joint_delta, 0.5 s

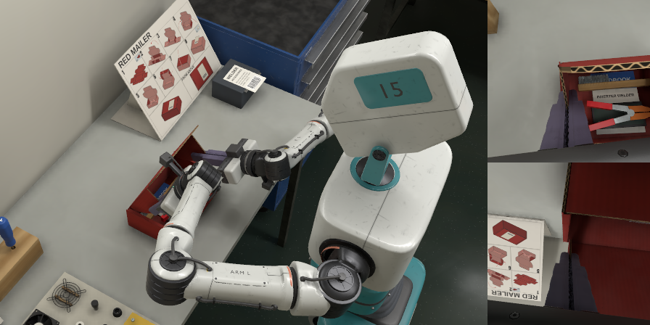R joints 44 30 -73 122 -12 -90 78, 541 -99 122, 90 -4 -43, 5 100 2, 2. L joints 99 31 -107 110 -120 72 89, 546 105 124, 53 0 -85, 4 -100 2, 2. Torso joints 393. Base. Camera -9 868 1477, 25 -58 -78, -89 -46 6

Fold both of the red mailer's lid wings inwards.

R448539406467277581597498 L458508438597262531634498 B500500500
